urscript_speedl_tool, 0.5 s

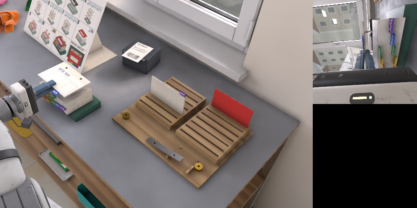R -296 713 791, 69 0 73, 0 100 0, 4. Camera 826, 4 70 71, 100 -6 0

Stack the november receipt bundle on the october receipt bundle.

speedl(in_tool([0.002, 0.018, 0.000, -0.15, 0.00, 0.01]), a=5)
rq_move(255)
